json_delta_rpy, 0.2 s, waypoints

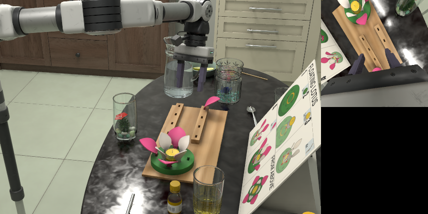R 695 383 147, 4 -31 -95, -100 6 -6, 59. Camera 1177 -743 742, -40 78 -48, 89 46 0

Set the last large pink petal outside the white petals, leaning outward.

{"arm": {"position": {"x": -3.1, "y": 16.4, "z": 2.9}, "rotation": {"roll": -1.3, "pitch": 0.6, "yaw": 21.5}}}
